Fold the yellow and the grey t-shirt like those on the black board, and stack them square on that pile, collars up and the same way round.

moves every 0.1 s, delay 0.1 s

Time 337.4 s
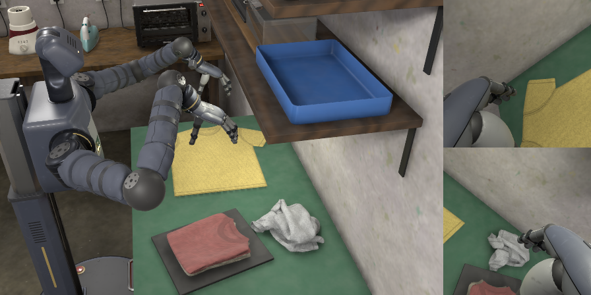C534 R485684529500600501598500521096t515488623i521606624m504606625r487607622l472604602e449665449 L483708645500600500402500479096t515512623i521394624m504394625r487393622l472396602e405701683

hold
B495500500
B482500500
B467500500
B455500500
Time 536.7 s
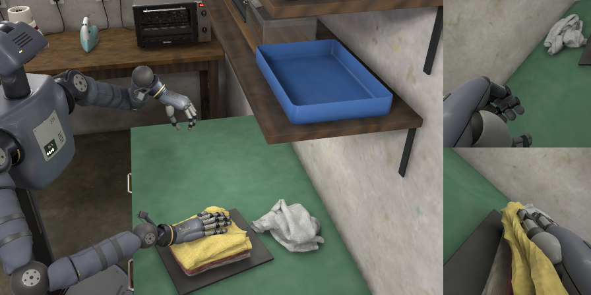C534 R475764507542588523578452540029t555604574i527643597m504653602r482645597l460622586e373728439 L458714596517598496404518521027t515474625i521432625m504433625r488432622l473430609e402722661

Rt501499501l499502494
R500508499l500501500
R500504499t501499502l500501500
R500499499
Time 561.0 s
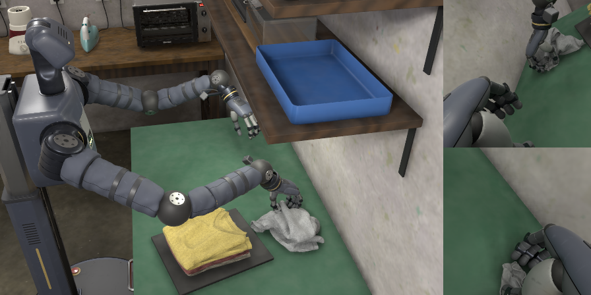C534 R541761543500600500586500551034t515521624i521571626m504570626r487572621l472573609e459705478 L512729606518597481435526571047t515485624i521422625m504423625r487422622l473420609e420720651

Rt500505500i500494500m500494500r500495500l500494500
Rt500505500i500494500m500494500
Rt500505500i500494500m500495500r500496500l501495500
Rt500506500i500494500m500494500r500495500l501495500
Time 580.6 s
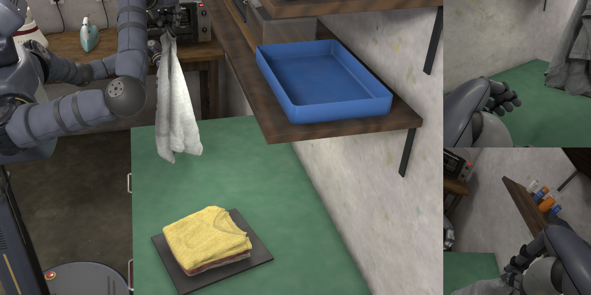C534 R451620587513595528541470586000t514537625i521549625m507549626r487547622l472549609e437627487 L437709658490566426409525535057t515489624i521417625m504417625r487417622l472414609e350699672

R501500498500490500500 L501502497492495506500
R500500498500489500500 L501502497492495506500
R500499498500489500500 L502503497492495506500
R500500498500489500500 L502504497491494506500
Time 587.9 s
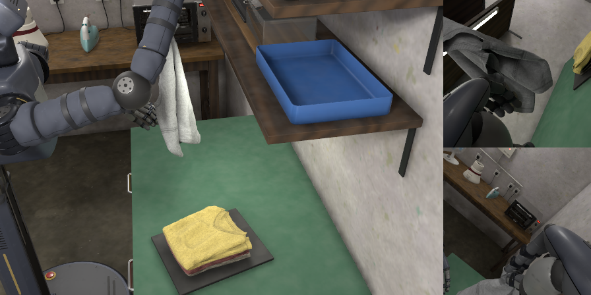C534 R450612584491595529471469591000t514537625i521549625m507550626r487547622l472549609e438629501 L426718605573567486453563561052t515487624i521419625m504420625r487419622l472417609e306724635

R500497499 L499501480514501492500
R500497499 L500501480514501491500e499505485
R500497500 L501501480513501491500e499505484
L500502480514502491500e499504485
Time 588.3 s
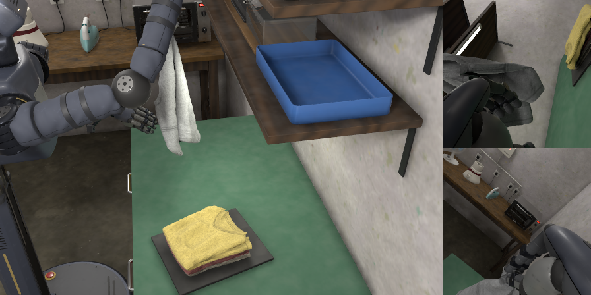C534 R450611584491595529471469591000t514537625i521549625m507550626r487547622l472549609e438628501 L426718597581559499461554574052t515487624i521419625m504420625r487419622l472417609e305726628

R499497500 L500501479514502491500e499503485
L501501479514501491500e500503486
R500497500 L501502479515501491500e500503486
R500497500 L501502479515501491500
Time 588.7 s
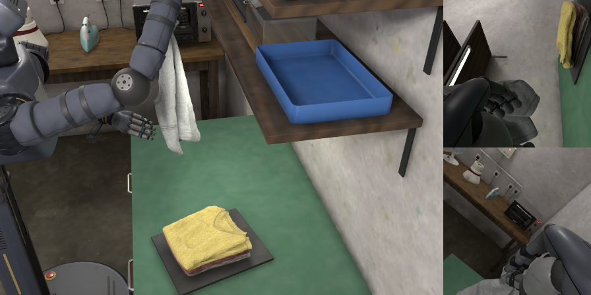C534 R450610584491595529471469591000t514537625i521549625m507550626r487547622l472549609e437627501 L427718588588547509469542585052t515487624i521419625m504420625r487419622l472417609e305728621

R500497500 L502502478515501491500
R500497500 L502502478515501491500
R500497499 L502502478516502491500
L503502478516502491500
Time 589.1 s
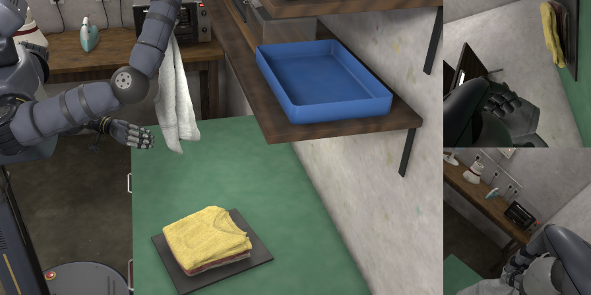C534 R450609584491595529471469591000t514537625i521549625m507550626r487547622l472549609e437626502 L428719579594531518474524594052t515487624i521419625m504420625r487419622l472417609e305729614

R500498500 L503501480514501492500
R500498500 L503501483512501493500
R499498500 L502501487510501494500
L501500491507500496500
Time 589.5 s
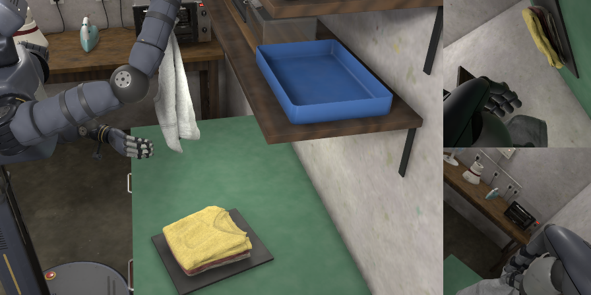C534 R451608583491595529471469591000t514537625i521549625m507550626r487547622l472549609e437626502 L430719570597515521478505597052t515487624i521419625m504419625r487419622l472417609e306730609

R500499501 L501500496
hold
L500500500
hold
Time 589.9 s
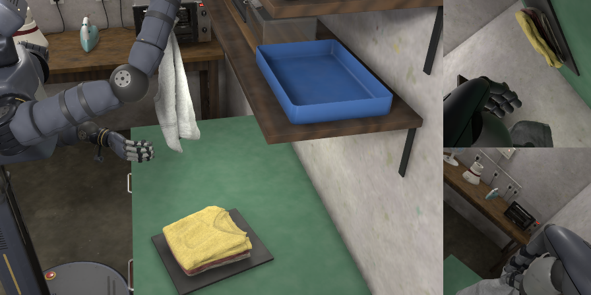C534 R451607584491595529471469591000t514537625i521549625m507550626r487547622l472549609e437626503 L430719568597510522478500598052t515487624i521419625m504419625r487419622l472417609e307731607

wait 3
R500500500500501500500
R501500500500504500500 L500500500499500499500
R502500499500507500500
R503499499500510500500 L500500500497500500500
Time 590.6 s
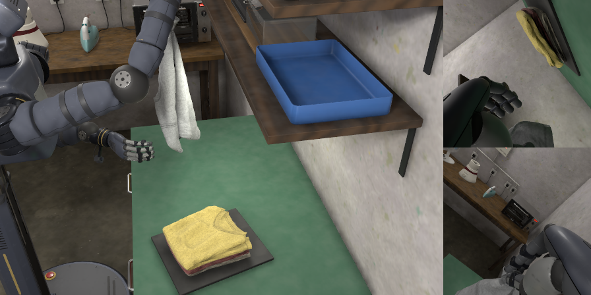C534 R451608584492595530475469592000t514537625i521549625m507550626r487547622l472549609e437626502 L430719568597510522478501598052t515487624i521419625m504419625r487419622l472417609e307730608

R504499500501514500500 L500500500496500500500
R505500500500516500500 L499500500496500499500
R505500500500515500500 L499500500496499499500
R504499501500515499500e498495486 L500500500496499499500
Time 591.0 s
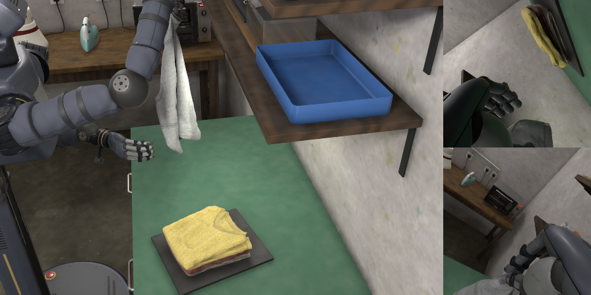C534 R453608584498595531495469595000t514537625i521549625m507550626r487547622l472549609e437626497 L430719568597510521478507597052t515487624i521419625m504419625r487419622l472417609e306730609

R504499500500515499500 L500500500497500499500
R504500500500515500500 L500500500497500499500
R504500501500515500500 L500500500496500499500
R504499500500514500500 L500500500496500499500
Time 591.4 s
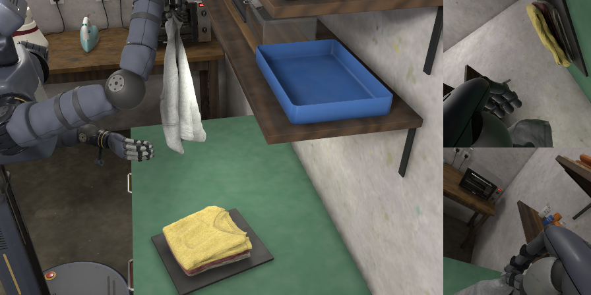C534 R455608584505595530516469594000t514537625i521549625m507550626r487547622l472549609e437624492 L430719568597510521477512597052t515487624i521419625m504419625r487419622l472417609e306730609

R504499500500514500500 L500500500497499499500
R503500500500514500500 L500500500497499500500
R502500500500514499500 L499500500496500500500
R502499500500514499500 L499500500496500499500
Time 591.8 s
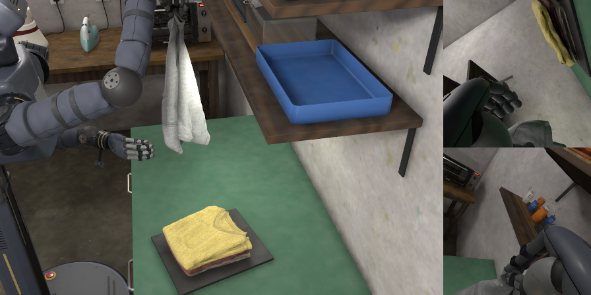C534 R457608584511595529536469588000t514537625i521549625m507549626r487547622l472549609e435622489 L430719568597510522477517596052t515487624i521419625m504419625r487419622l472417609e305730609

R503500501500514500500 L500500500497500499500
R503500501500514500500 L500500500497499499500
R502500500500514500500e494488499 L500500500497499499500
R501499500500514500500 L500500500497500499500
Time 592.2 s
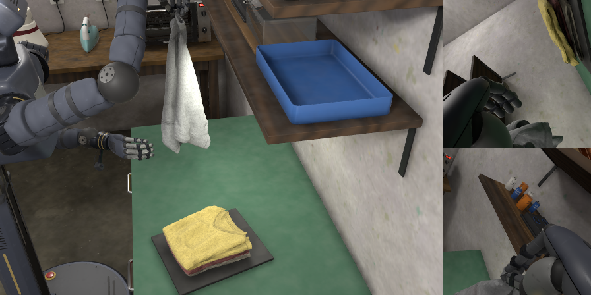C534 R459608584517595526554469578000t514537625i521549625m507549626r487547622l472549609e434618489 L430719568597510522476523594052t515487624i521419625m504419625r487419622l472417609e305730610

R502499500500515500500 L500500500497500500500
R502500501500515500500 L501500500497500500500
R502500501499515500500 L501501501496500499500
R502499500499515499500 L501501501496500499500
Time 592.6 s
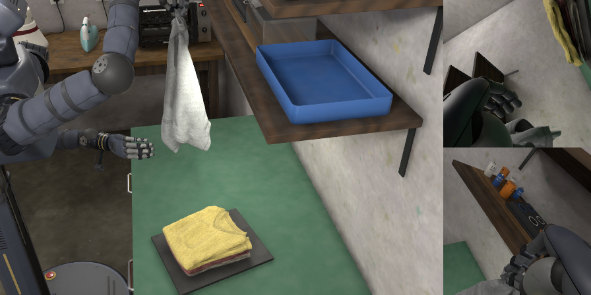C534 R460608584523595521570469564000t515537625i521549625m507549626r487547622l472549609e431613489 L430719568597510521477527593052t515487624i521419625m504419625r487419622l472417609e305730610

R501500500500515499500 L500500501497499499500
R501500500500514500500 L500500500498499499500
R501500500500515500500 L501501500497500500500
R501499500500515500500 L501501501497500500500
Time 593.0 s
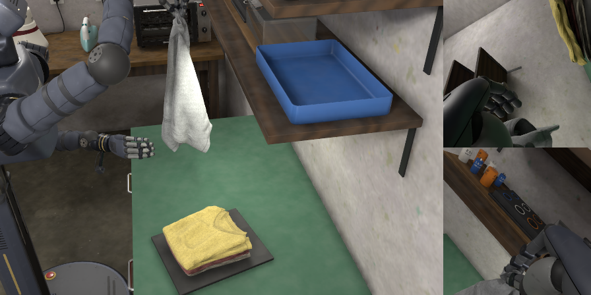C534 R461608584527595515583469547000t515537625i521549625m507549626r487547622l472549609e429609493 L431719568597510522476532592052t515487624i521419625m504419625r487419622l472417609e305730610

R501500501500515500500 L501501501497500499500
R501500501500514500500e492489512 L501501501497500499500
R501499501499512500500
R500499500499509500500 L500500500499499500500
